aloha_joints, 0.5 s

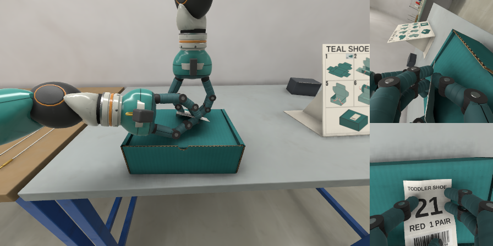R joints 111 22 -116 63 -55 62 -40, 537 -18 894, 0 -1 -100, 1 -100 1, 36, tips 0 -27 145, 12 26 147, -12 27 146. L joints 40 43 -47 103 99 -24 -30, 468 -18 910, 31 -91 -26, -38 13 -91, 0, tips 0 7 145, 12 -5 146, -12 -8 146. Torso joints 483. Base. Head 0 32. Camera 198 0 1060, 85 0 -52, 0 -100 0
[0.700, 0.758, -0.825, 1.794, 1.722, -0.414, -0.522, 0.00, 0.000, 0.007, 0.145, 0.012, -0.005, 0.146, -0.012, -0.008, 0.146, 1.936, 0.390, -2.026, 1.104, -0.966, 1.074, -0.705, 0.29, 0.000, -0.027, 0.145, 0.012, 0.026, 0.147, -0.012, 0.027, 0.146, 0.483, 0.000, 0.000, 0.000, 0.000, 0.551]

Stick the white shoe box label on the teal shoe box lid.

[0.700, 0.758, -0.825, 1.795, 1.722, -0.414, -0.521, 0.00, 0.000, 0.003, 0.143, 0.012, -0.001, 0.143, -0.012, -0.005, 0.145, 1.928, 0.386, -2.028, 1.102, -0.971, 1.066, -0.703, 0.29, 0.000, -0.027, 0.145, 0.012, 0.026, 0.147, -0.012, 0.026, 0.147, 0.483, 0.000, 0.000, 0.000, 0.001, 0.551]
